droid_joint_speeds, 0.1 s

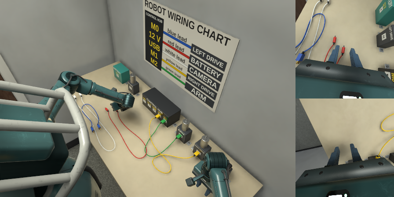R joints 66 32 -70 88 70 -96 51, 498 -158 132, -2 -1 -100, 0 100 -1, 34. L joints 83 51 -118 79 53 -83 -48, 485 505 76, 1 71 -70, 100 -2 0, 34. Torso joints 499. Base. Camera 127 -290 954, 43 57 -70, 80 -60 0

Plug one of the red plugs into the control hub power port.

[0.00, 0.00, 0.00, 0.01, 0.00, 0.00, 0.00, 0.69, -0.09, 0.01, -0.01, -0.12, -0.03, 0.13, -0.02, 0.69, 0.000, 0.000, 0.000, 0.00]
